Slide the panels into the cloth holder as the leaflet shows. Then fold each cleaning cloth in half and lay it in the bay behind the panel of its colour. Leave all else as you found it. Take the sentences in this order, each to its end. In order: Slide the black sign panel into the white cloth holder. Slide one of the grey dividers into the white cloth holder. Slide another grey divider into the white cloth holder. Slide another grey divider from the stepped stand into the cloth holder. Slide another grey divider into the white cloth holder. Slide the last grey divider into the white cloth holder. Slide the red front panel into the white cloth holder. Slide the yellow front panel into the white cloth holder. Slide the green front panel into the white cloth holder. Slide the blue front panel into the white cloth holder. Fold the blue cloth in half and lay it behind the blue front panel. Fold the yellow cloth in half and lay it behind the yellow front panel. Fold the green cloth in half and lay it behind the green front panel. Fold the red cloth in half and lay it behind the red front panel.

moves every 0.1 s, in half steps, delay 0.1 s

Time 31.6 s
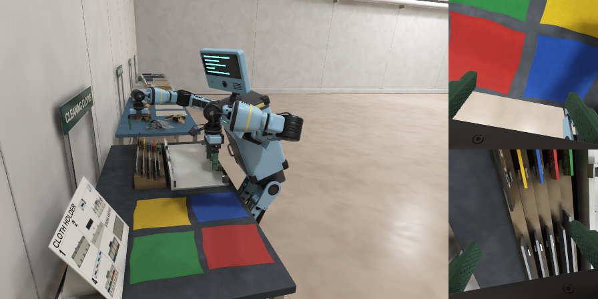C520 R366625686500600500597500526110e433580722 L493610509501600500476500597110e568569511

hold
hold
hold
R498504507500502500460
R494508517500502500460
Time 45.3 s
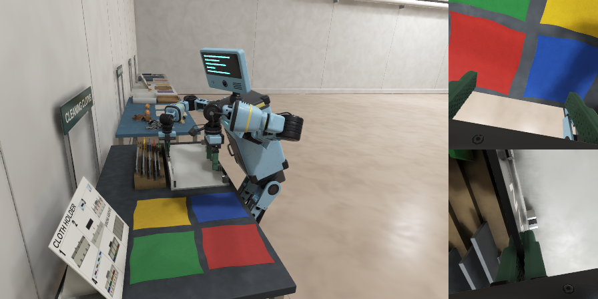C520 R411662681499600500597501525005e442593751 L493610509501600500476500597110e568569511

hold
hold
hold
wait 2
R500492500
R500480500
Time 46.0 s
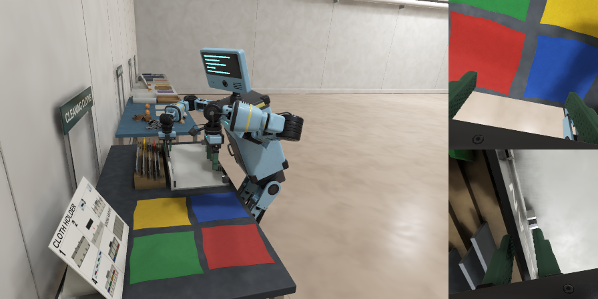C520 R411661681499600500597501525024e442592751 L493610509501600500476500597110e568569511

R500456500
R500434500
R494420497
R486420491
R465434478
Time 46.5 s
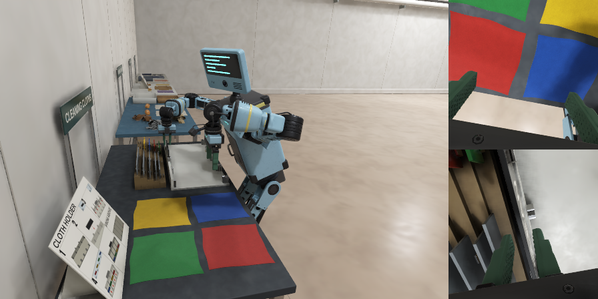C520 R410645681499600499597501525024e443586750 L493610509501600500476500597110e568569511

R446454466e479474451
R435476457
R430488453
R430496453500500500500
R435496457500500500500
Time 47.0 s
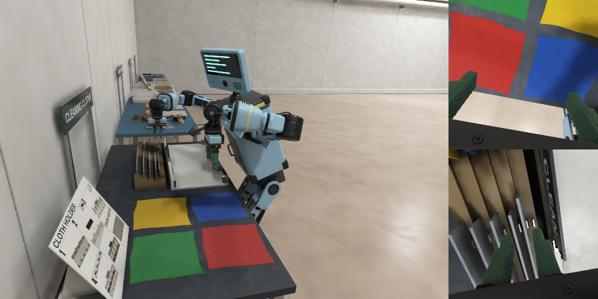C520 R394636671500600499597500525024e435583733 L493610509501600500476500597110e568569511

R451498469
R471498481
R486498491
hold
hold
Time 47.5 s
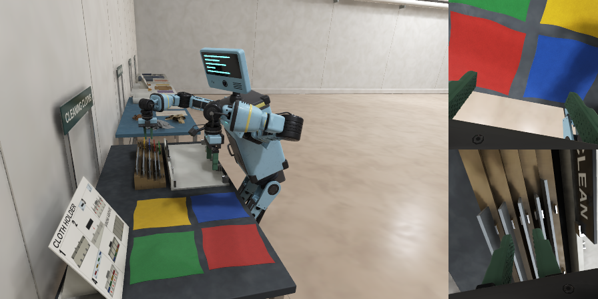C520 R385635665500600500597500525024e433583725 L493610509501600500476500597110e568569511

hold
R496502490500500500494
R493504479
R491506459
R487508443
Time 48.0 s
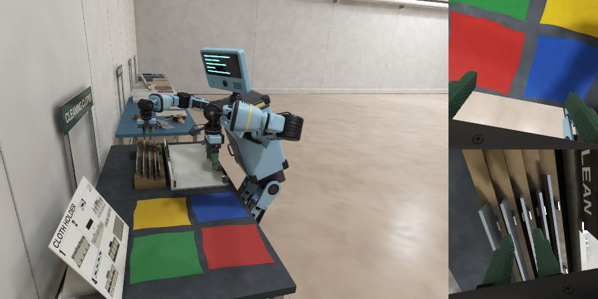C520 R383636658500600499597500525024e432584720 L493610509501600500476500597110e568569511

R485510435
R482510432
R482510432
R483510430
R483516433
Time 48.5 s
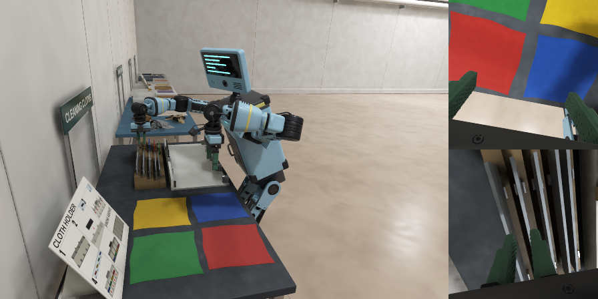C520 R379639641501600500597500525018e431587697 L493610509501600500476500597110e568569511

R485524437
R490544454
R494560473
R495566489
R499562496
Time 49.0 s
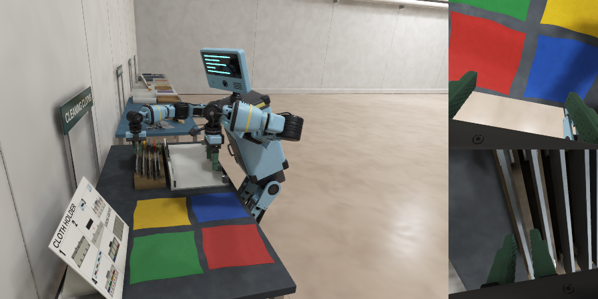C520 R376652631501600500597500525018e435595681 L493610509501600500476500597110e568569511

R500546500
R500530500
R500514500
hold
hold
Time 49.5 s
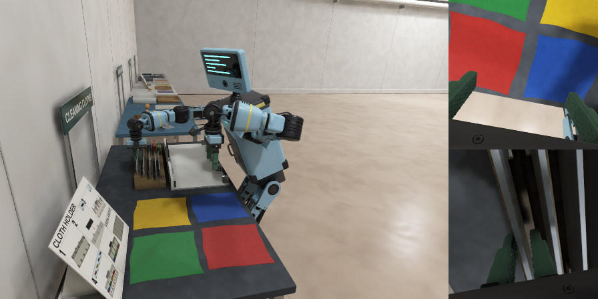C520 R376659631500600500597500525018e435599681 L493610509501600500476500597110e568569511

R500500500499500501482
hold
hold
hold
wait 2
R500486500
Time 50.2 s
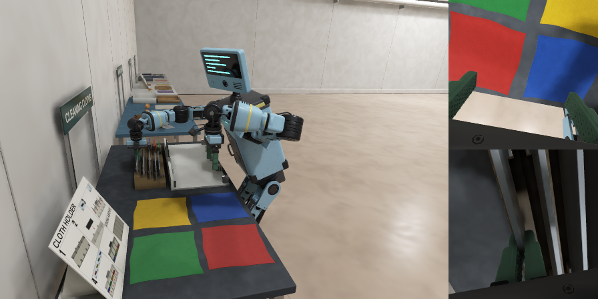C520 R376659631499600499597501525005e434599682 L493610509501600500476500597110e568569511

R500470500
R500444500
R501426499500502500500
R517420495501508499500
R536430491501516499500
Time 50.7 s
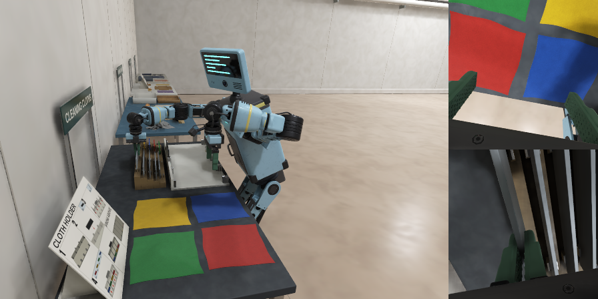C520 R377646631500600499597501524005e434591683 L493610509501600500476500597110e568569511

R554454487500526500500e492458544
R568478485500532500500
R575494484500534500500
R575498484499534499500
R574500482499534499500
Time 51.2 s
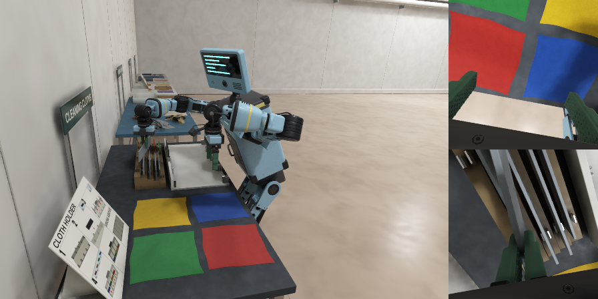C520 R395637626499600499600501494005e432583694 L493610509501600500476500597110e568569511

R574500482501534499500
R574500482501534499500
R574500482499534499500
R574500482499534499500
R574500482500534500500
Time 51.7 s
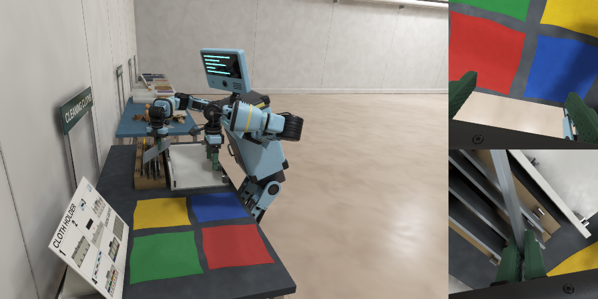C520 R416637621500600499593500462005e433579696 L493610509501600500476500597110e568569511

R574498482500534500500
R574498482500536500500
R574500482500536500500
R573500484500534500500
R573498484499534499500e510478479
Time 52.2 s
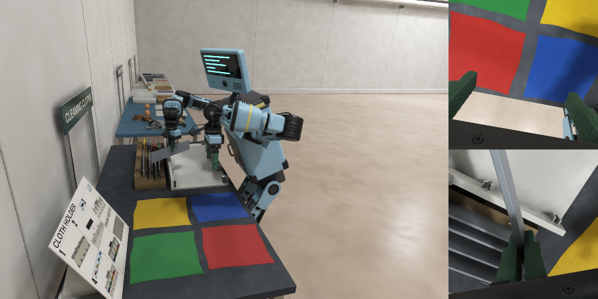C520 R434637616499600500577501436005e434576693 L493610509501600500476500597110e568569511

R574498482500534497500
R574500482501534499500
R574502482500534500500
R573498481500534500500
R571498482500534500500
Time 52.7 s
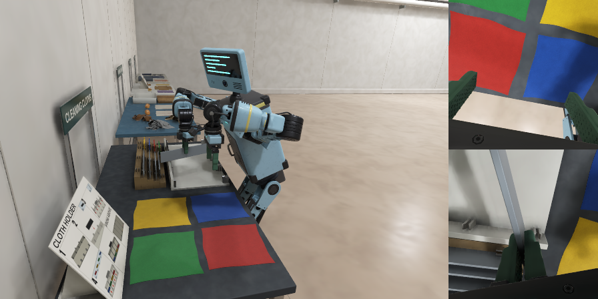C520 R454638611499600500553500415005e438570684 L493610509501600500476500597110e568569511

R573504484500534500500
R570516483500532500500
R556540486500526500500
R534566490499518499500
R514580495499508499500
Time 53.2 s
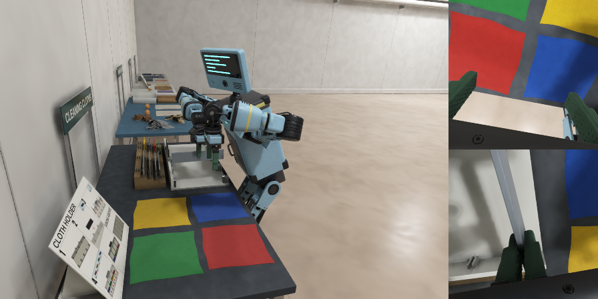C520 R472644607499600500527500404005e442571674 L493610509501600500476500597110e568569511

R501578499500502500500
R497560500e499524487
R497536500
R499516501
hold
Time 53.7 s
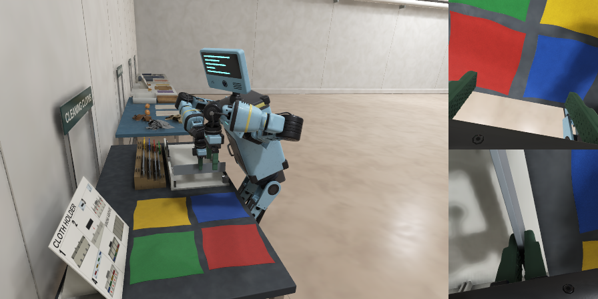C520 R472660606499600500525500403005e441577671 L493610509501600500476500597110e568569511

R500500500
hold
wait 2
R500502500
R499506501
R499508501
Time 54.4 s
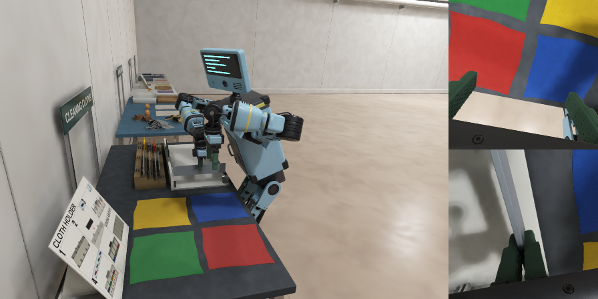C520 R472661606500600500525500403005e441578671 L493610509501600500476500597110e568569511

R500510500
R500510500
R497510500
R496508498
R496508498
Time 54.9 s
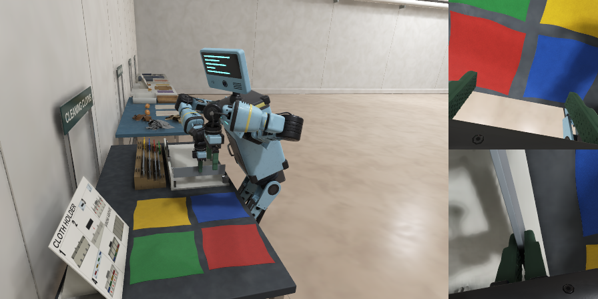C520 R472663606499600500525500403005e441580670 L493610509501600500476500597110e568569511

R497508500
R500508500
R500508500
R500506500
R500504500
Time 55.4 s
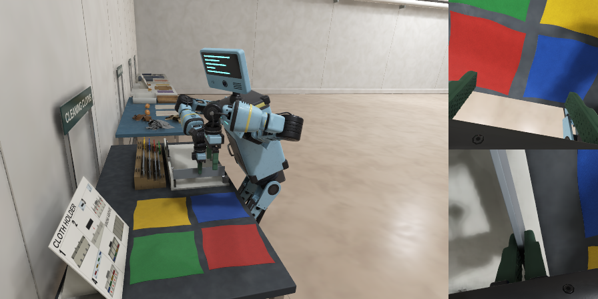C520 R471666606500600500525500403005e441581670 L493610509501600500476500597110e568569511

R500504500
hold
R500502500
R500502500
R500504500499500499500
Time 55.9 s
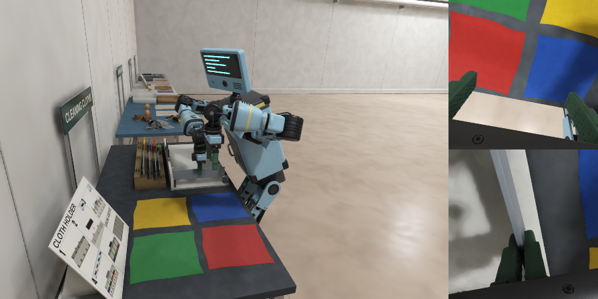C520 R471667606499600500525500403005e441581670 L493610509501600500476500597110e568569511

R500504500
R500504500
R500504500
R500506500
R500508500
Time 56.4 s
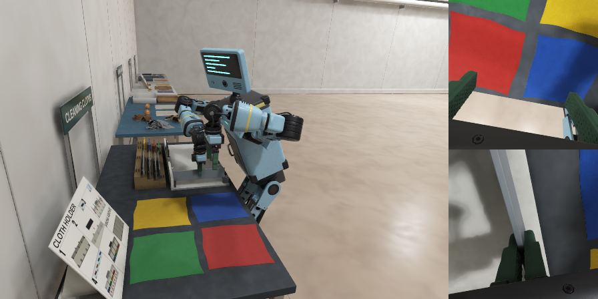C520 R471668606500600499525499403005e441582670 L493610509501600500476500597110e568569511

R500510500
R500510500
R500510500
R500510500
R500510500
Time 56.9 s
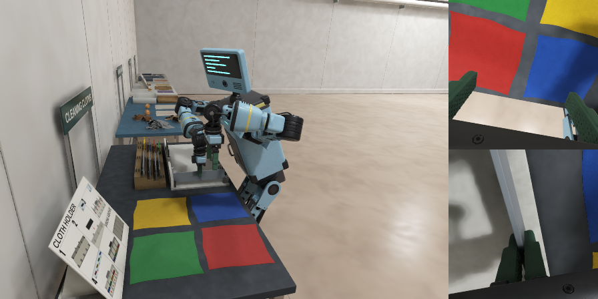C520 R471671606500600499525499403005e441584669 L493610509501600500476500597110e568569511

R500510500
R500510500
R500510500
R500510500
R500510500
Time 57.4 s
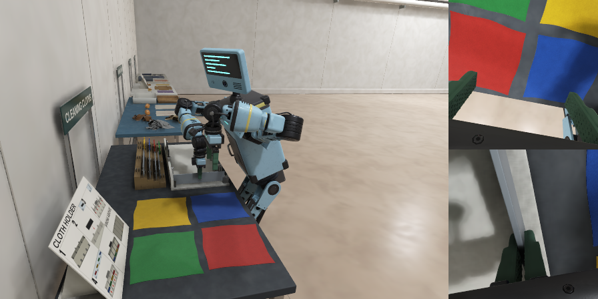C520 R471674606500600499525499403005e441586669 L493610509501600500476500597110e568569511

R500510500
R500510500
R500506500
R500504500
hold
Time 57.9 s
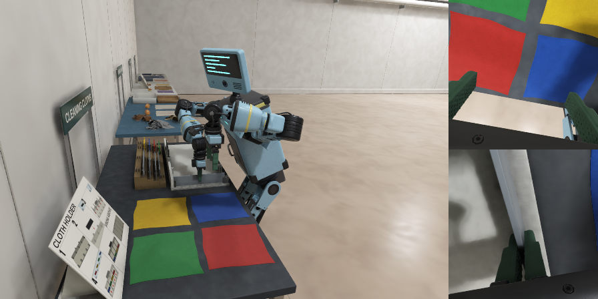C520 R471676606500600499525499403005e441587668 L493610509501600500476500597110e568569511

R500502500
R500504500
hold
R500500500
R500500500500500500500
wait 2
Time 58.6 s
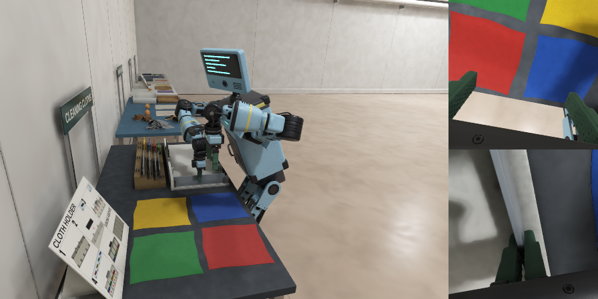C520 R471677606500600499525499403005e441588668 L493610509501600500476500597110e568569511

hold
hold
R500500500500500500513
hold
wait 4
R500490500
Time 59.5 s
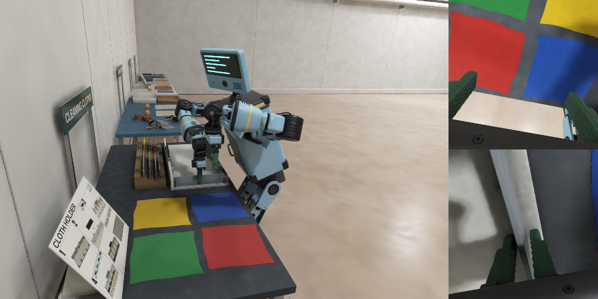C520 R471677606500600499525499403018e441588668 L493610509501600500476500597110e568569511

R500474500
R500454500
R500438500
R500426500
R499424499
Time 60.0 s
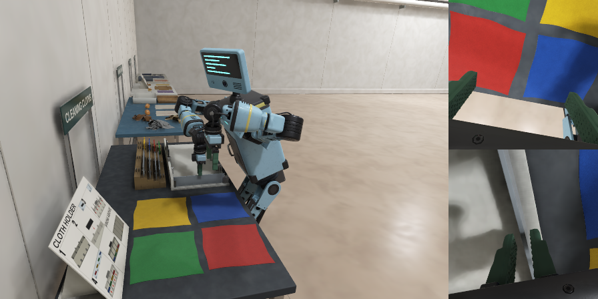C520 R471663606500600499525499403018e441580671 L493610509501600500476500597110e568569511

R494424500500498500500
R487426504500494500500
R470436509500484500500
R454448513501476499500
R442466517501472499500
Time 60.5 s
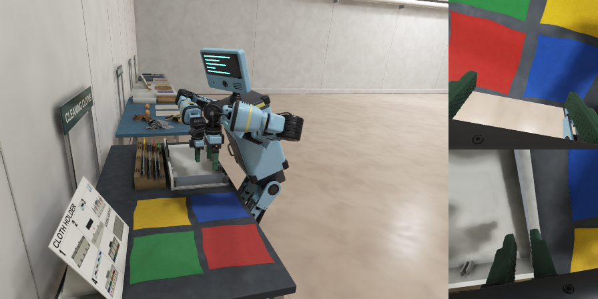C520 R465645608500600499535499406018e440572679 L493610509501600500476500597110e568569511

R437482518500468500500
R439496520500468500500
R437500518501468501500
R437502518501468501500
R437500518500466500500
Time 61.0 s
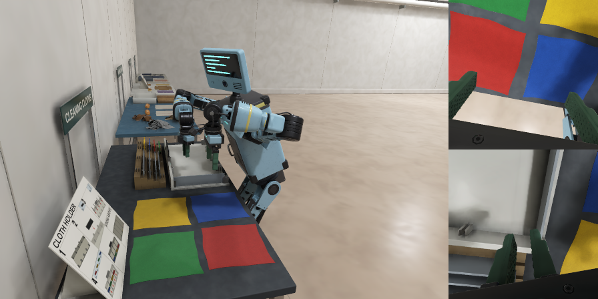C520 R448642613500600499562500421018e436575688 L493610509501600500476500597110e568569511

R437500518500466500500
R437502518500468500500
R437502518500468500500
R437500518500468500500
R439500520499468501500e495506518
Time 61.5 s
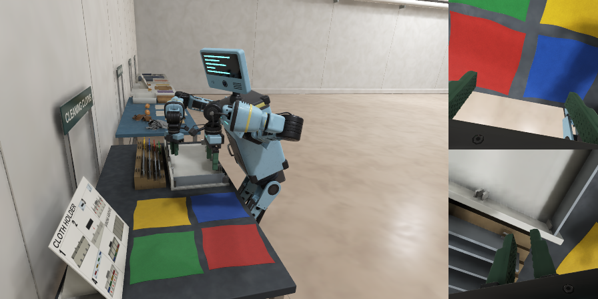C520 R429642619500600499585499447018e433579695 L493610509501600500476500597110e568569511

R437502518499468501500e497504517
R437500518501466501500
R437502518501466501500
R436500520500468500500
R437502521500468500500
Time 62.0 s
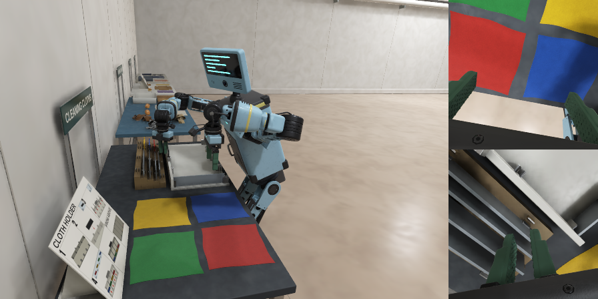C520 R413643624500600499596500472018e432582699 L493610509501600500476500597110e568569511

R439500520500468500500
R439500517500468500500
R439502517500466500500
R437502518499466501500
R437504518500468503500
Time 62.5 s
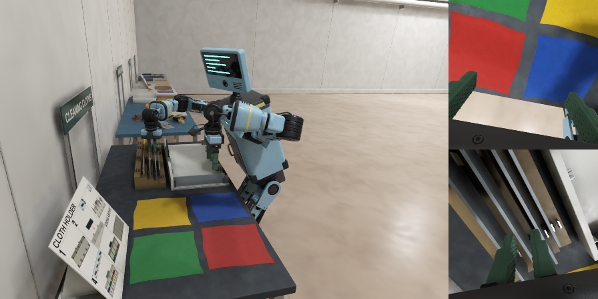C520 R396643629500600499600500503018e432585698 L493610509501600500476500597110e568569511

R440512518501468501500
R450534514500474500500
R461554512500480500500
R479566507
R493566501
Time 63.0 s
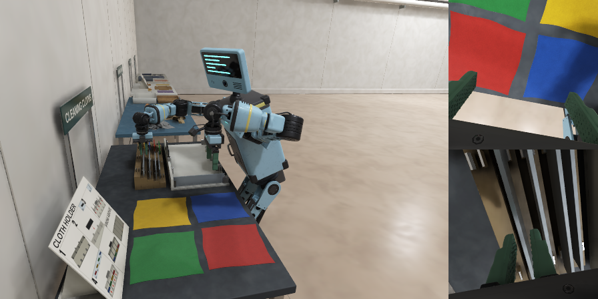C520 R384654633500600500597500524018e431593694 L493610509501600500476500597110e568569511

R501552499499498501500
R500532500
R501514501
hold
R500500500
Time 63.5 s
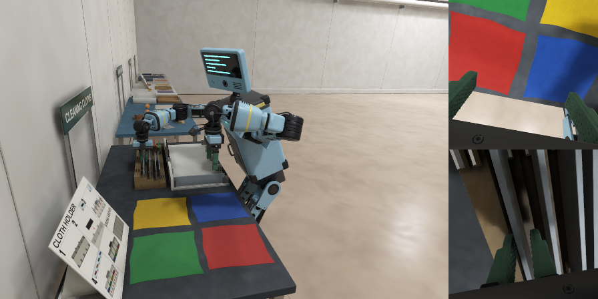C520 R384662633500600499597500525018e431597694 L493610509501600500476500597110e568569511

hold
R500500500500500500482
hold
hold
R500500500
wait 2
R500488500
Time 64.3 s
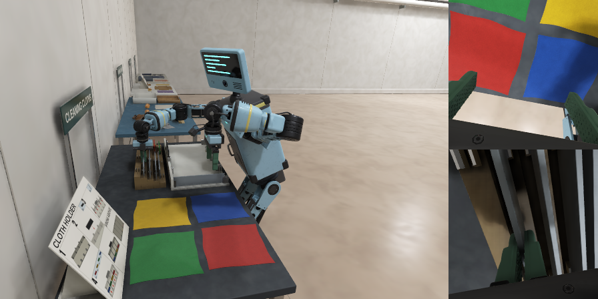C520 R384662633500600499597501525005e431597694 L493610509501600500476500597110e568569511

R500472500
R500448500
R500430500500502500500
R506418500500506500500
R517422503501510499500
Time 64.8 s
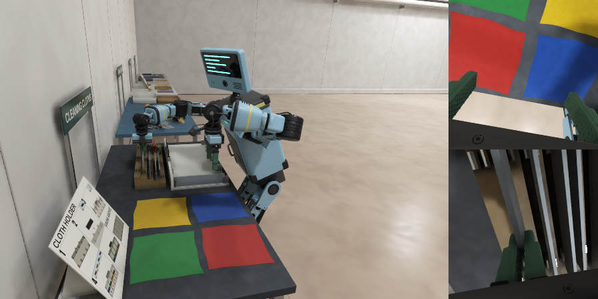C520 R385647633500600499597501523005e431590695 L493610509501600500476500597110e568569511

R532440508501518499500
R548462510500526500500
R555482511500532500500e500472544
R556494513500532500500
R556500513500532500500
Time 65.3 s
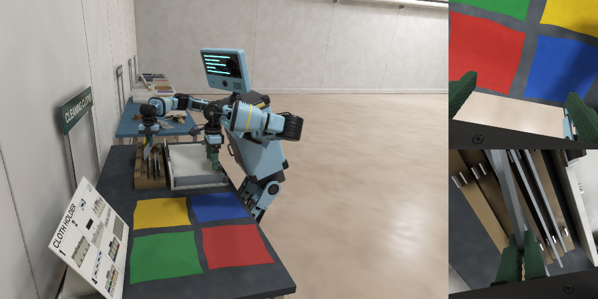C520 R397638636499600500600501499005e432581705 L493610509501600500476500597110e568569511

R555498511499532499500
R556500513500532497500
R556500513501532499500
R555500511500532500500
R555498511500532500500
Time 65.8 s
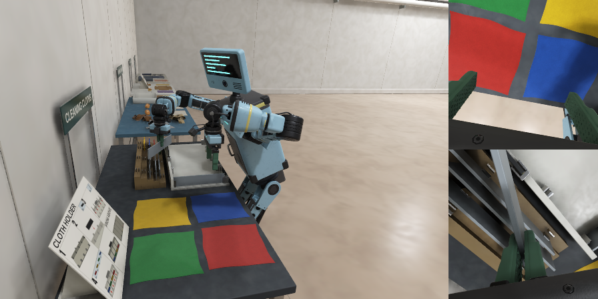C520 R413638639499600499595501469005e432579713 L493610509501600500476500597110e568569511

R556498513500532500500
R556498513500532500500
R555500511500532497500e505486517
R555500511500532497500e505486514
R555500511500532500500e505486511
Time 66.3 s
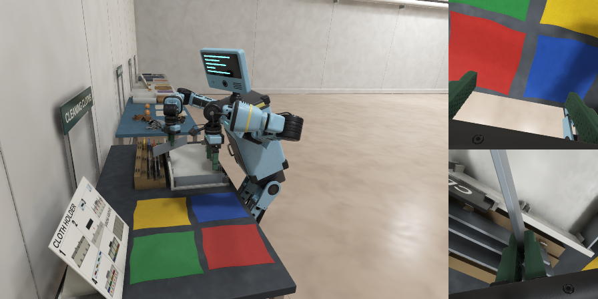C520 R428638642500600499581500441005e434575718 L493610509501600500476500597110e568569511

R555498511500532500500e505486511
R556500513500532500500e505484509
R556498513500532500500
R556498513501532499500
R555498511500532500500
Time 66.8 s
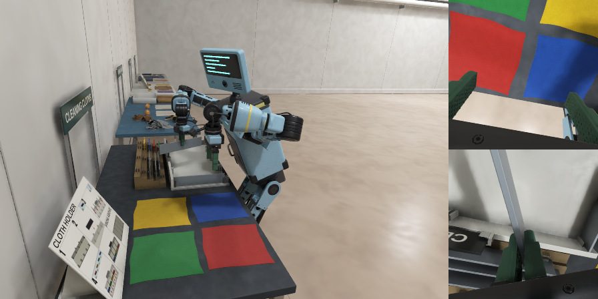C520 R444637645499600500559500419005e435571721 L493610509501600500476500597110e568569511

R555500511500532500500
R555500511500532500500
R555506511499532499500
R552520511500530497500e503488492
R539544510501524499500e496504482
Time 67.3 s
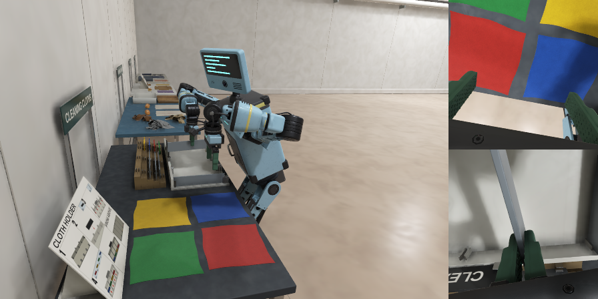C520 R458640648500600499533499405005e436568720 L493610509501600500476500597110e568569511

R524566505500518500500e488528478
R510578502e485538478
R501574501
R497554500500500500500
R499532499
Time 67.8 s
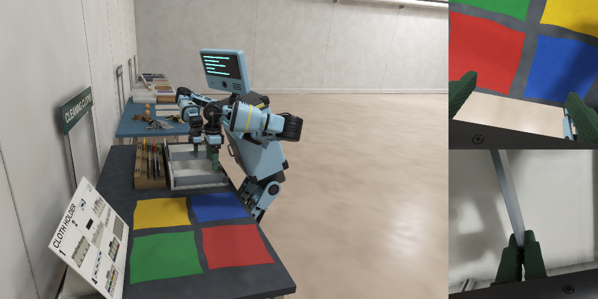C520 R461658649500600500525500403005e433576715 L492610509501600500476500597110e568569511

R499516499
hold
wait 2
R501502501
R501506501
R500508503
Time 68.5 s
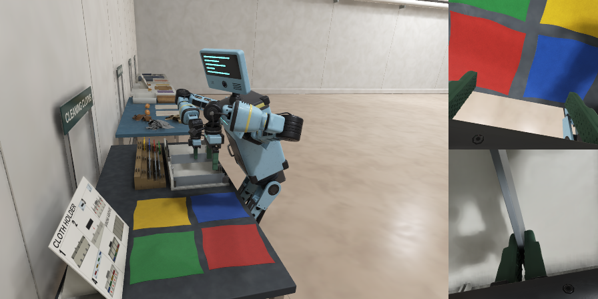C520 R461660649500600500525500403005e432578714 L493610509501600500476500597110e568569511

R499508501
R499510499
R499510499
R497510500
R496508498
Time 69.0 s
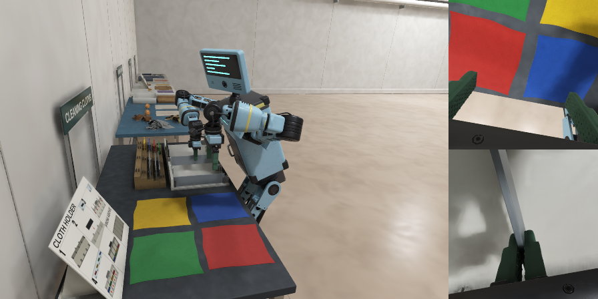C520 R461663649500600500525500403005e432580714 L493610509501600500476500597110e568569511

R497508500499500501500
R497508500
R500508500
R500506500
R500504500
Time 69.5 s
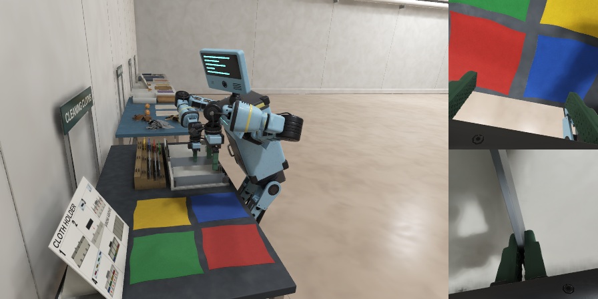C520 R460666649499600499525499403005e432581714 L493610509501600500476500597110e568569511

R500502500
R500502500
R500504500
hold
R500502500
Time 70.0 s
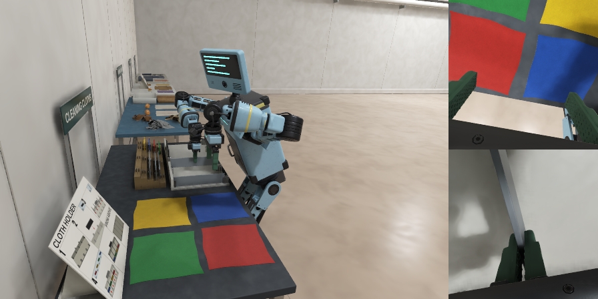C520 R460667649499600499525499403005e432582714 L493610509501600500476500597110e568569511

R500504500
R501506499
R501506499
R500506500
R500506500
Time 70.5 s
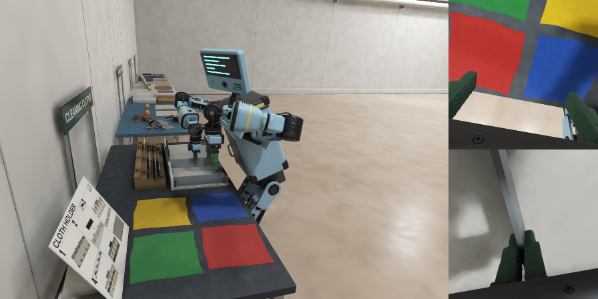C520 R460668648499600499525499403005e431583713 L493610509501600500476500597110e568569511

R500508500
R500510500
R500510500
R500510500
R500510500
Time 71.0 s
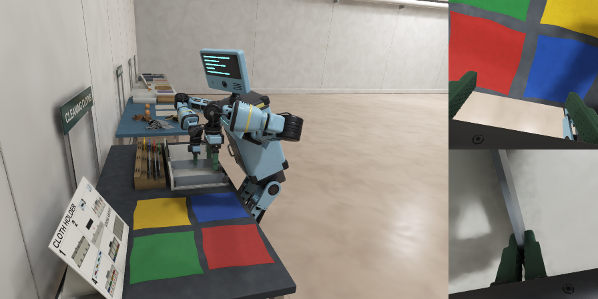C520 R460671648499600499525499403005e431585713 L493610509501600500476500597110e568569511

R500510500
R500510500
R500510500
R500510500
R500510500e502502493
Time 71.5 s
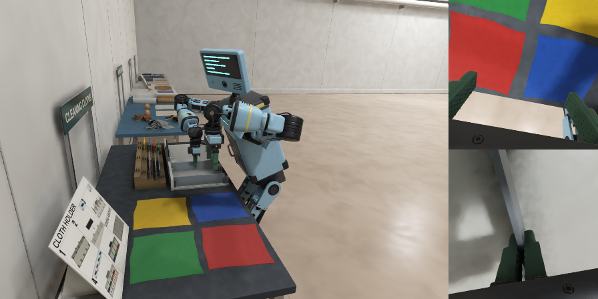C520 R460674648499600499525499403005e431587712 L493610509501600500476500597110e568569511

R500510500e502500493
R500508500
R500508500
R500504500
R500502500
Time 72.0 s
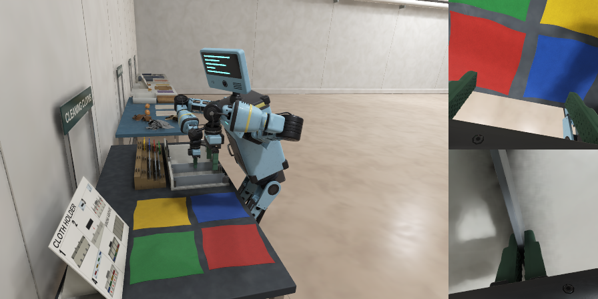C520 R460676648499600499525499403005e431588711 L493610509501600500476500597110e568569511

R500502500
R500502500
R500504500
R500504500
R500500500
hold
